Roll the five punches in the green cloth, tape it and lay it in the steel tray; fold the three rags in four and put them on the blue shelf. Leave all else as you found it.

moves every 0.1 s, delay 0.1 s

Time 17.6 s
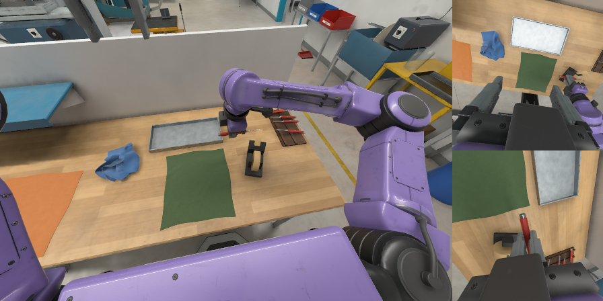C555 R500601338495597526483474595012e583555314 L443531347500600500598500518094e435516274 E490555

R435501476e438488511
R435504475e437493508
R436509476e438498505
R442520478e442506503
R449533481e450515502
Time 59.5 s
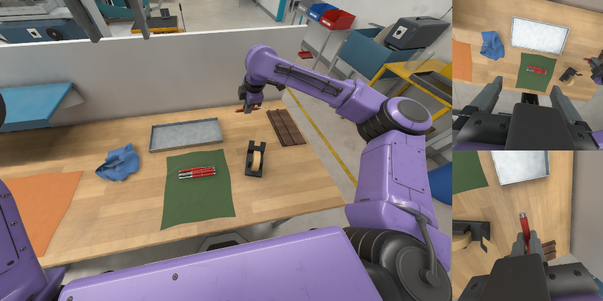C555 R517601368496596526483474595012e590558312 L443531347500600500598500518094e435516274 E490555

R446500453e471487509
R447500453e468488509
R447499453
R447500453
R447499453e458486506
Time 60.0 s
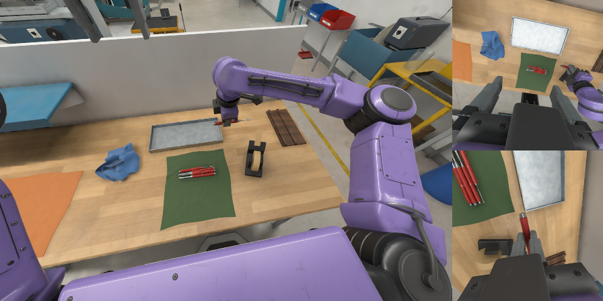C555 R494601348496597526483474595012e578553316 L443531347500600500598500518094e435516274 E490555

R447500453
R447502454
R448506455e452489500
R450515456e452497500
R454525460e454505500
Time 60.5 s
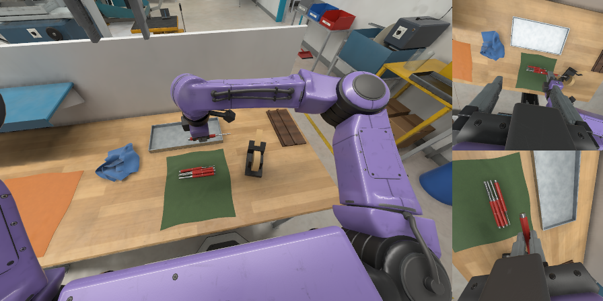C555 R475602332496597526483474595012e559548316 L443531347500600500598500518094e435516274 E490555

R465540469e463515502
R477553479e474524504
R488562489e485532506
R495564495e490534506
R499556498e494531505
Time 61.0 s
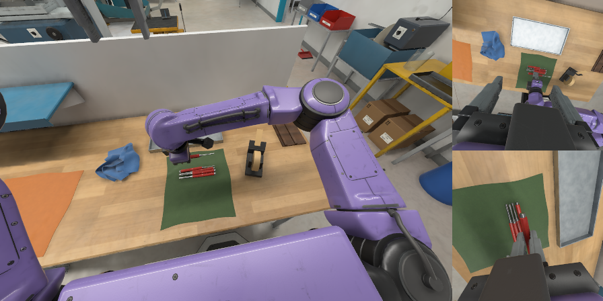C555 R464619322496597526483474595012e548556318 L443531347500600500598500518094e435517274 E490555

R501545499e498526504
R501532499
R501522499
R500512500
hold
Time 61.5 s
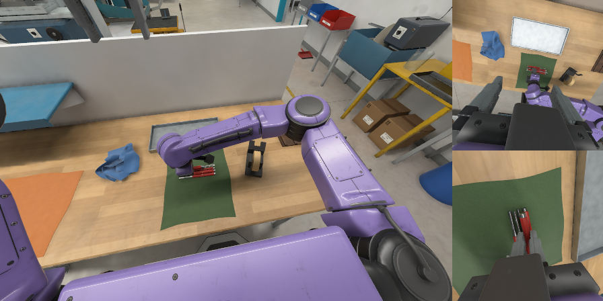C555 R464635322496597526483474595012e547564319 L443531347500600500598500518094e435516274 E490555

hold
hold
R501500500
hold
R501500500500500500510
R500500500500500500507
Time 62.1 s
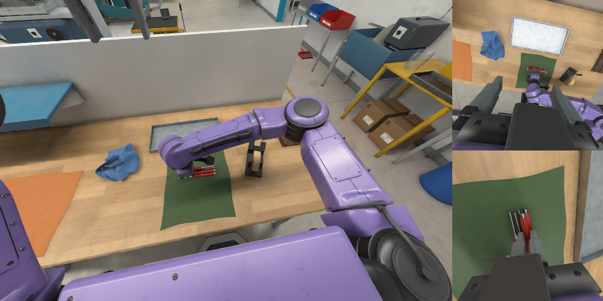C555 R464636322495597526482474595013e547564319 L443531347500600500598500518094e435516274 E490555

hold
hold
hold
hold
hold
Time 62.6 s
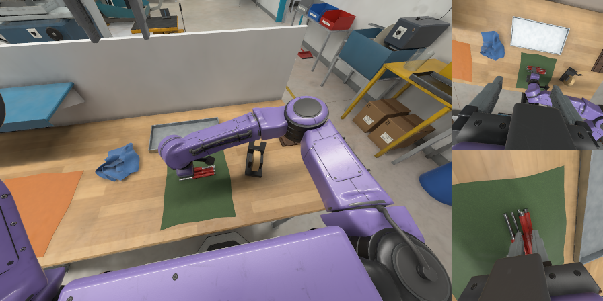C555 R464636322496597526482474595019e547564319 L443531347500600500598500518094e435516274 E490555

R500498500 L500498500
R500491500e501492500 L500492500e500492500
R500482500e501483500 L500483500e500483500
R500474500e501475500 L500474500e501476501
R500470499e501471500 L500469499e502474502
R500471499e501471500 L500470499e501473502
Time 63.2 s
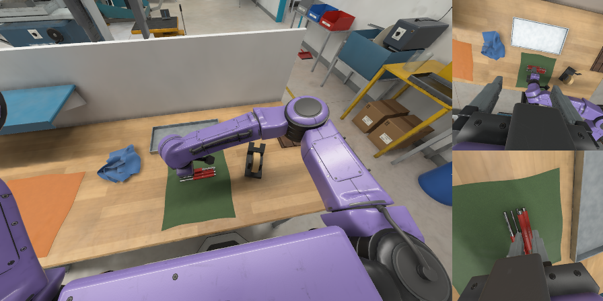C555 R464635322495597526482474595019e547563319 L443531347500600500598500518094e436516274 E490555

R500477500e500476500 L501477500e499473498
R500486500
hold
hold
hold
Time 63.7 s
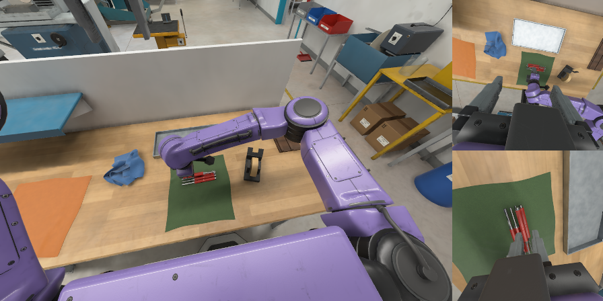C555 R464636322496597526482474595019e547564319 L443531347500600500598500518094e435516274 E490555

hold
B494500500
B480500500
L500498497 B466500500
B461500500
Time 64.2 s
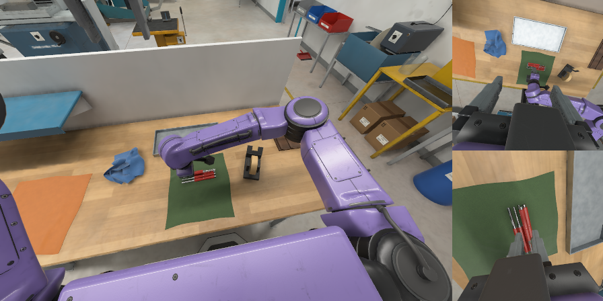C555 R464636321496597525482475595019e548564316 L443532347500600499598500518094e436516272 E490555

B468500500
B482500500
hold
hold
hold
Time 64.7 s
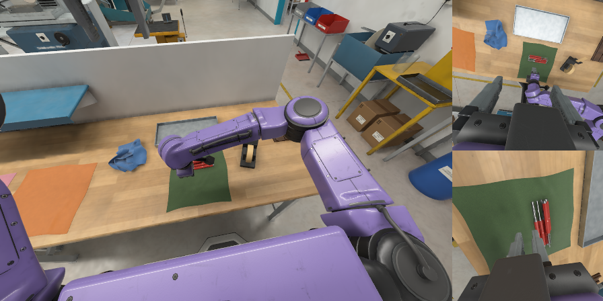C555 R464636321496597526482474595019e547564318 L443531347500600500598500518094e435516273 E490555

hold
hold
hold
hold
hold
